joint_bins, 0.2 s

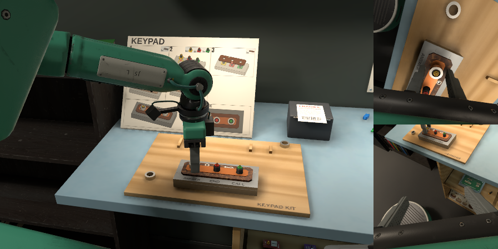R joints 0 61 40 143 -77 89 3, 374 -320 184, 49 54 -68, 72 -69 -4, 110. L joints 112 7 -121 75 -60 71 165, 657 -3 61, 0 0 -100, 95 32 0, 40. Torso joints 529. Camera 0 -205 523, 84 28 -46, 30 -95 -3

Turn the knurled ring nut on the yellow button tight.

128 128 128 128 128 128 128 255 128 128 128 128 128 128 128 1 128
